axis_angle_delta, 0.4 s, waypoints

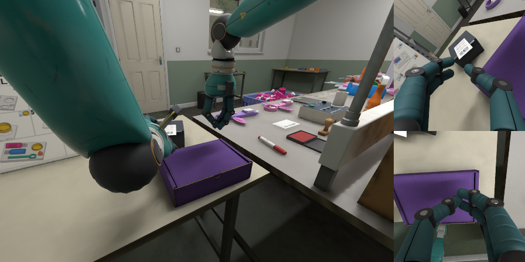R 594 -240 140, 8 1 -100, 11 -99 0, 0, tips 0 -4 144, 12 4 146, -12 5 146. L 578 -69 144, 92 -25 -31, -40 -62 -67, 16, tips 0 17 146, 12 -16 146, -12 -16 147. Base. Head -20 25. Camera 195 -32 323, 85 -31 -42, -34 -94 0

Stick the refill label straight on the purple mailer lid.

right position: 0.1 -0.9 -0.3; rotation: -0.43 0.73 0.53 0.7; thumb: 0.0 0.1 0.0; index: 0.0 0.0 -0.1; middle: 0.0 -0.1 0.0
left position: 5.2 -1.5 -0.7; rotation: 0.87 0.22 -0.44 25.3; gripper: 1.6; index: 0.0 0.0 0.0; middle: 0.0 0.0 0.0
base: 0.0 0.0 0.0
